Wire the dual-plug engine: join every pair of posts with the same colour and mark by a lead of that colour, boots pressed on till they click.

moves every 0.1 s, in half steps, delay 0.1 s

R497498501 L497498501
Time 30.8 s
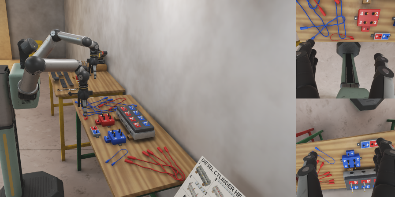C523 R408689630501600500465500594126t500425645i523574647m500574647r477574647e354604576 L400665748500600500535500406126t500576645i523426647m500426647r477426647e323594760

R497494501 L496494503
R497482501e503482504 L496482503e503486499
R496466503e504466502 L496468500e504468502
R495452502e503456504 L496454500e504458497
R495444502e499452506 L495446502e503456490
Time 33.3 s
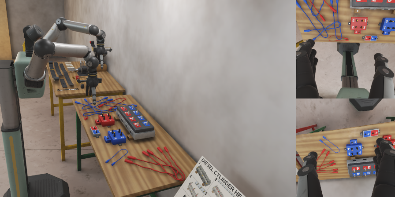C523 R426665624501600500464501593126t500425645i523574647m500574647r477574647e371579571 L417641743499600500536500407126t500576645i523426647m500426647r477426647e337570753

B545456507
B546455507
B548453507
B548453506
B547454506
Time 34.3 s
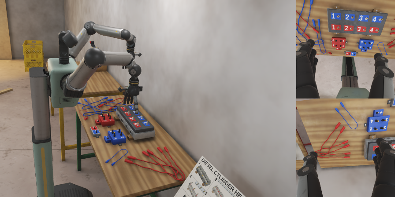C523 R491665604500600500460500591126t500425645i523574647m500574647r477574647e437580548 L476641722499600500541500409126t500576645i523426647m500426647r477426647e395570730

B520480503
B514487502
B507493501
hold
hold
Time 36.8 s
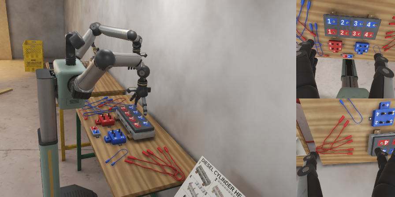C523 R502665601501600500459500591126t500424645i523603629m500574647r477603629e452580544 L486641719500600500542500409126t500576645i523425646m500426647r477425646e408570725

Li500481488r500481489
Li500483489r500484490
Li500489492r500489491
Li500493495r500491493
Li500497497
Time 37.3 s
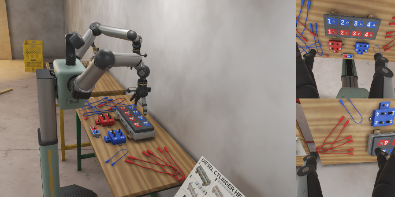C523 R502665601501600500459500591126t500424645i523603629m500574647r477603629e452580544 L486641719500600500542500409126t500576645i523399631m500426647r477402633e408570725

Rt500501500 Li500497497
R499486502500504500500t500504500m500496500 L494482503500498500500
R501470503500508500500t500507500m500493500 L489462508499494502500
R506498506512518499500t500510500m500490500 L467466528495478502500e477486501
R512552507526530498500t500511500m500489500 L439492551490460502500e451492558
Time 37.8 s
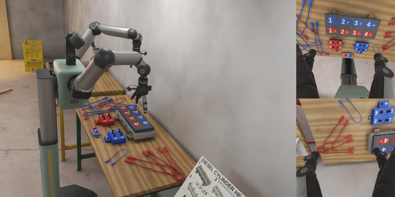C523 R502661602501600501463500593121t500430645i523603629m500568647r477603629e451578545 L485636720499600499545500411126t500576645i523400631m500426647r477397629e407568722

R513576505538536497500t500509500m500489500 L427510565483450502500e437510600
R511570506544534498500t500508499m500489499 L429518564477448501500e433528616
R508558506542532502500t500506499m500489499 L439518556473452499500e433540612
R506552506539530507500t500506500m500489500 L445516548471458498500e432548602
R506550506535530512500t500506500m500489500 L451514544470462497500
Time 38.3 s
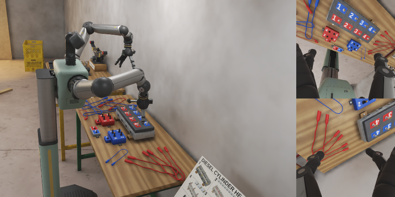C523 R507679603505593536494465593092t500442645i523603629m500552646r477603629e453607523 L467639735503598479579485441126t500576645i523400631m500426647r477397629e390572747

R509552509528532515500t500508500m500489500 L459514539471466496500
R510554510521532520500t500509500m500488500e516646500 L461514536468468496500
R512566511514534528500t500509500m500488500e506544501 L460514537463468496500
R513574509507536533500t500509500m500488500e499422502 L459514539462468495500
R511568508498534533500t500509500m500490500 L461514536464470495500
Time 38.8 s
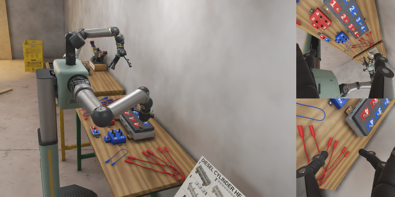C523 R511696605502584554531448580066t500451645i523603629m500535647r477603629e455643517 L457643745517587453592469477126t500576645i523400631m500426647r477397629e370590771

R510558507492528528500t500509500m500495500e541372547 L463510530469474495500
R513558509489524526500t500509500m500496500e557404562 L467510528471474498500
R518570509480528528500t500510500e577418589 L465512531467470498500
R521584511472532531500t500511500e592442608 L457516538462464498500
R524590515467532528500t500503499m500495499 L445518548463460501500
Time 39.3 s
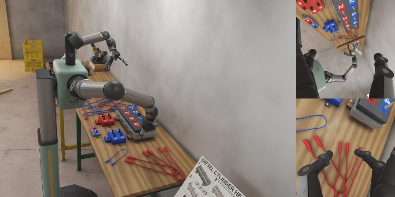C523 R515715608491589544564471571046t500463645i523603629m500527646r477603629e466614530 L448646753536568436592464515126t500576645i523400631m500426647r477397629e351612781

R522592518464532524500t500515496i500498502m500477492r500498502 L438518548466458504500
R518600514471532521500t500502499i500500499m500501500r500500499 L436516548469454506500
R516608508483530516500t500504499m500499500 L433516548475452509500e433598478
R509590500491520509500t500499502m500512504 L433514546480452512500e438576472
R502562496t500500501i500504496r500504496e523528542 L432516547483450516500e438556463
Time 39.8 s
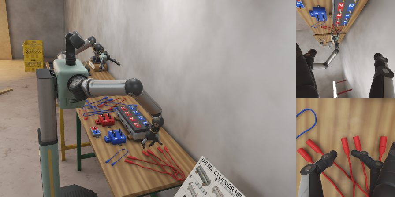C523 R521743613481595525585503553031t500472644i523600632m500521645r477600632e488618558 L432652768561552440577480561126t500576645i523400631m500426647r477397629e329643780

R499530497501502498500i500504496r500504496e513504532 L431516549487450516500e440536464
R499510497i500504496r500504496e504498514 L427518552489448517500e438526458
L425518555491448513500e433518451
L423520559492446511500e428506443
L422528561494448503500e420508425
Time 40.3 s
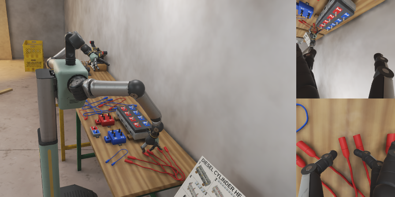C523 R521749613482595525586503552037t500472645i523599633m500526647r477599633e492622564 L413657783577556469539498592126t500576645i523400631m500426647r477397629e310654768

Ri500504496r500504496 L423538559497450496500e417510410
L446544542498466495500e438504426
L475544516e468498458
Ri500504496r500504496 L495530504
R500500500
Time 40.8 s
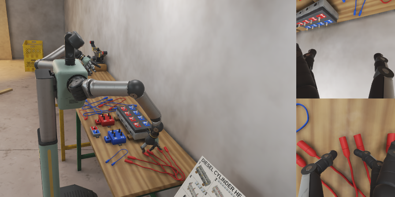C523 R521749612482595525586503552037t500472645i523598633m500526647r477598633e492622564 L399668795584554491510500599126t500576645i523400631m500426647r477397629e293656749

L499500497
Ri500504496r500504496
hold
hold
hold
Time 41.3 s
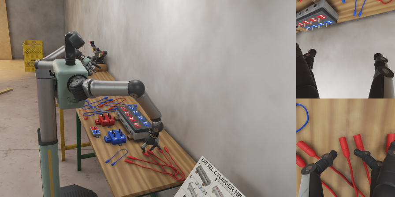C523 R521749612482595525586503552037t500472645i523598633m500526647r477598633e492621564 L399668795584554491510500599126t500576645i523400631m500426647r477397629e292656748

R499498497i500504496r500504496 L499496497
R497498496
hold
Ri500507494r500507494 L497498496
hold
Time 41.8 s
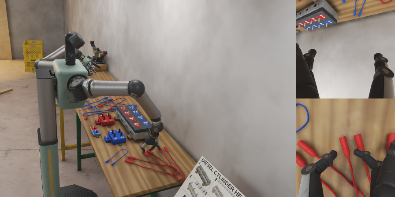C523 R521749612482595525586503552037t500472645i523598633m500526647r477598633e492621563 L399668795584554491510500599126t500576645i523400631m500426647r477397629e293656748

R499502497496502498500i500504496r500504496
R498508495491508495500
R498518495488510493500e506498519
R497526496i500503497r500503497e512492545
R499524497i500504496r500504496e514486562
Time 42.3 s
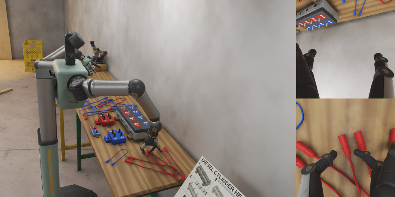C523 R521752611486597520588503547037t500472645i523599633m500526647r477599633e492621565 L399668795584554491510500599126t500576645i523400631m500426647r477397629e293656748

R504512500i500504496r500504496e509486548
R506500501i500504496r500504496e504494522
R503492499i500504496r500504496e499496502
R499490497i500504496m500501500r500504496e498498492
hold
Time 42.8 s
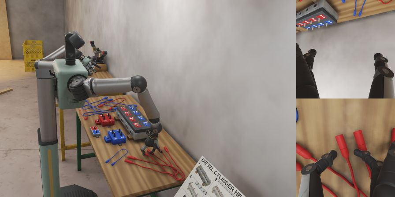C523 R522754612486597520588503547037t500472645i523599633m500526647r477599633e494619575 L399668795584554491510500599126t500576645i523400631m500426647r477397629e292656748

hold
hold
Ri500504496r500504496
hold
R499502497
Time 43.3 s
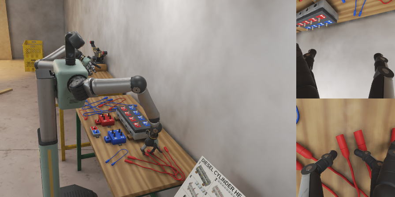C523 R522753612486597520588503547038t500472645i523598633m500527647r477598633e494619574 L399668795584554491510500599126t500576645i523400631m500426647r477397629e293656748

R499506497
R499508497i500504496r500504496e504500518
R499506497e504494527
R498502499e503496520
Re501498507
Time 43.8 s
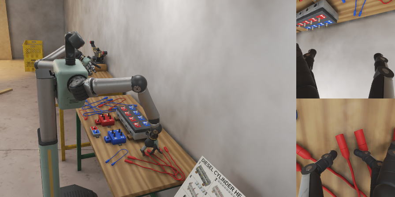C523 R522755612486597520588503547037t500472645i523598633m500526646r477598633e495619577 L399668795584554491510500599126t500576645i523400631m500426647r477397629e292656748

Ri500504496r500504496
hold
R499500497i500506494r500506494
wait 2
Ri500504496r500504496
hold
R498500499501500498500
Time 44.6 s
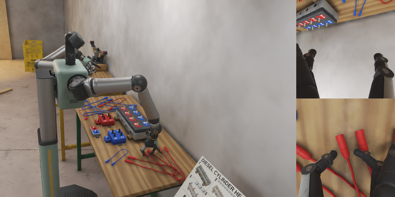C523 R522755612486597520588503547037t500472645i523599632m500526647r477599632e495618578 L399668795584554491510500599126t500576645i523400631m500426647r477397629e292656748

hold
Rm500502500
Ri500504496r500504496
hold
hold
R501464498e490478481
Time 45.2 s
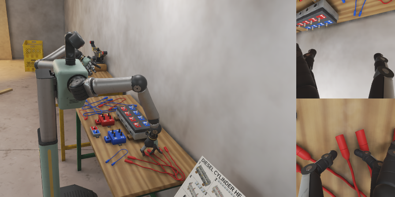C523 R522755612487597520588502547038t500472645i523598633m500527646r477598633e495618577 L399668795584554491510500599126t500576645i523400631m500426647r477397629e292656748

R501428498i500504496r500504496e479460459
R498412499m500499500e472456446
R496414500m500499500e471462448
R498414499e472470451
R500416500i500504496r500504496e472468463
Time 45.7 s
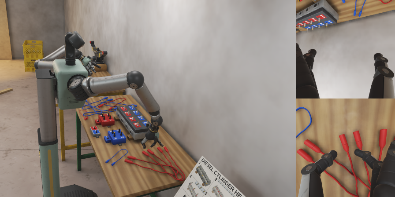C523 R522738612487597520588502547038t500472645i523598633m500527646r477598633e489609566 L399668795584554491510500599126t500576645i523400631m500426647r477397629e292656748

R500416500
R498420499e473464483
R499450497e485482490
Ri500504496r500504496e496496498
R499500497
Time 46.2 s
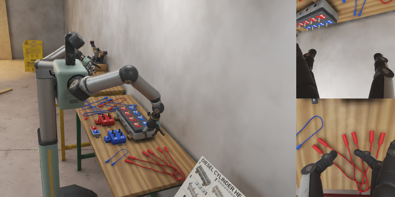C523 R522718612487597520588502547038t500472645i523598633m500527646r477598633e481601558 L399668795584554491510500599126t500576645i523400631m500426647r477397629e293656749

hold
hold
R499498497
R499496493i500504496r500504496
R502494488500502500500
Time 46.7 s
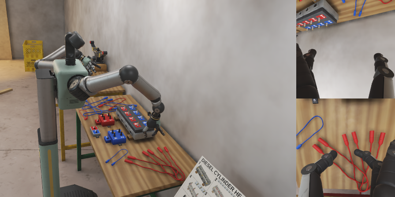C523 R522718612487597520588502547038t500472645i523597634m500527646r477597634e481601559 L399668795584554491510500599126t500576645i523400631m500426647r477397629e293656749

R504492480500504500500
R507488474499506497500
R507486470499506497500i500504497r500504497
R505484464498508499500
R506482458499510497500e483488482
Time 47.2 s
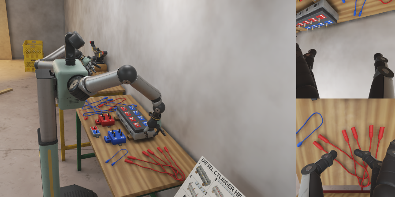C523 R524716606489597520590501543038t500472645i523597634m500527646r477597634e479600555 L399668795584554491510500599126t500576645i523400631m500426647r477397629e293656749

R507482454501510498500i500504496r500504496
R506480451501510498500
R504480446501512498500i500504497r500504497
R502480445501512498500e472492472
R499480443502514501500e470492471
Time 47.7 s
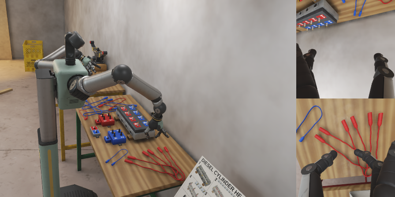C523 R526710594493597521594500534038t500472645i523599632m500527646r477599632e473598547 L399668795584554491510500599126t500576645i523400631m500426647r477397629e293656749

R494480443502514501500e469496465
R493484442504514500500e466500462
R488488442506516501500
R484492444506516501500
R480494448507514504500
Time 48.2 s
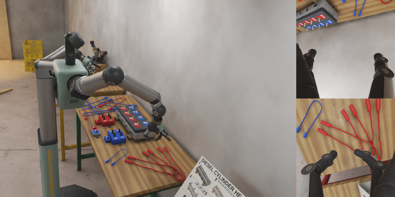C523 R525706578496597526598499521038t500472645i523603629m500527646r477603629e463598537 L399668795584554491510500599126t500576645i523400631m500426647r477397629e293656749

R477498454509514505500
R473504461512514504500
R470508468513514505500
R468512476514512508500e468534462
R468516483514510508500e472542463
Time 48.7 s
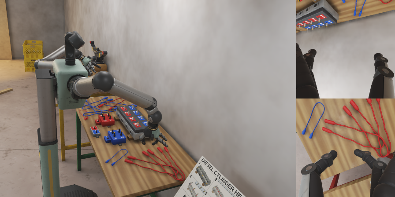C523 R518706566497593536600501507038t500472645i523603629m500527646r477603629e453603525 L399668795584554491510500599126t500576645i523400631m500426647r477397629e293656749

R470520493516508508500e475544466
R470522502517506507500e478546470
R470524509517506507500e478554470
R474524518517504507500e485552476
R478526524517502507500e493554483
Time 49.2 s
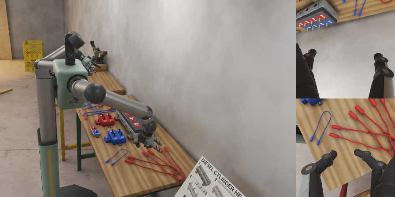C523 R510712565494586550600507499038t500472645i523603629m500527646r477603629e446615516 L399668794584554491510500599126t500576645i523400631m500426647r477397629e293656749

R484526530517502507500e499552488
R489524537516500504500e504554493
R493522544514498503500e507554495
R494520549512496502500e512552499
R495518552512494504500e520550506
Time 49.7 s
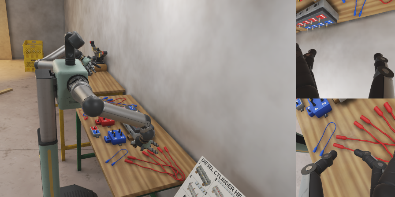C523 R507719574490577563599513500038t500472645i523603629m500527646r477603629e445630513 L399668794584554491510500599126t500576645i523400631m500426647r477397629e293656749

R499514554510492503500e526542511
R500512555509490500500e529536513
R499510556507488499500e531534514 L498500499
R501504557505488498500e534528518
R501502557504488500500e534524521
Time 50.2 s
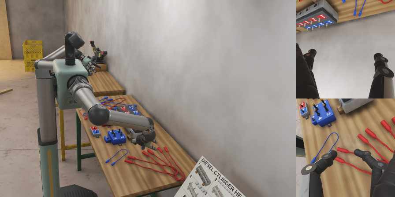C523 R506723589483571569599514510038t500472645i523603629m500527646r477603629e452641515 L399668794584554491510500599126t500576645i523400631m500426647r477397629e293656749

R503498554503486499500e538516522
R503494549501486498500e537508524
R505490546500486496500e535502523
R505490541498486495500e535498523
R505488537496486495500e539492525
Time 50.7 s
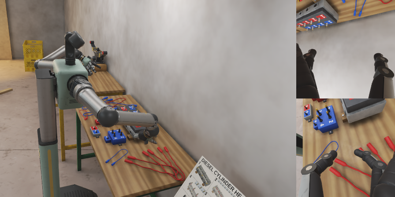C523 R508723604475570567597513523038t500472645i523603629m500527646r477603629e462645522 L399668795584554491510500599126t500576645i523400631m500426647r477397629e293656749

R507486533494486494500e534488530
R510484528494486494500e534484530
R508484523494488494500e529480527
R510482519493488492500e525480525
R510482515493488492500e526474523
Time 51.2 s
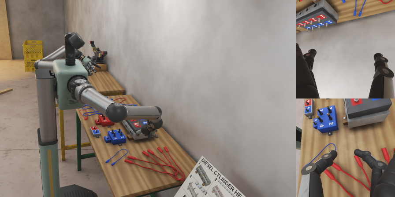C523 R510719613470574560594510534038t500472645i523603629m500527646r477603629e471641529 L399668795584554491510500599126t500576645i523400631m500426647r477397629e293656749

R511482508492490494500e523474521
R513482505490492493500e519472524
R512482502490492493500e517472518
R512480502491494491500e512470520
R513482498490494493500e512472516
